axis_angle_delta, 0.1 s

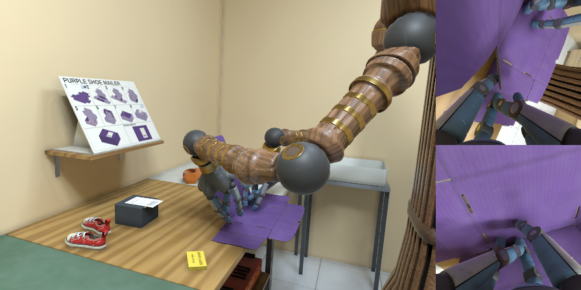R 542 -72 30, 20 14 -97, 82 52 25, 0, tips 0 29 160, 29 5 189, -1 37 190, -28 6 189. L 562 169 79, -28 -44 -85, -15 -86 50, 0, tips 0 -28 160, 34 -7 190, -1 -35 190, -32 -3 189. Base. Camera 206 1183 471, 37 -91 -16, -92 -38 3

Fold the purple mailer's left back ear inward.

right position: 0.1 -0.1 -1.1; rotation: -0.95 0.12 -0.30 0.8; thumb: 0.0 0.1 -0.1; index: 0.9 -0.4 0.2; middle: 0.0 -0.2 0.0; ring: -1.5 -0.3 0.1
left position: -1.9 -2.4 0.1; rotation: 0.43 -0.90 -0.06 8.7; thumb: 0.0 -0.1 -0.1; index: -0.2 0.2 -0.1; middle: 0.0 0.2 0.0; ring: 0.0 0.0 0.0
base: 0.0 0.0 0.0
